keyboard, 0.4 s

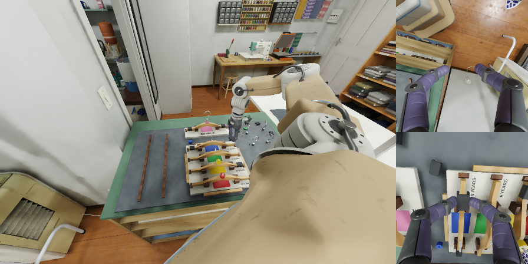R 198 550 542, 0 100 -1, 15 -1 -99, 14, tips 0 -14 145, 0 16 146. L -435 423 -31, 0 100 -1, -91 0 -42, 41, tips 0 29 146, 0 -29 146. Base. Head -48 43. Camera 650, 0 68 73, 100 0 0

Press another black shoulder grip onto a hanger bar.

R> d2 f5 w1 x14 thumb 0 -1 1
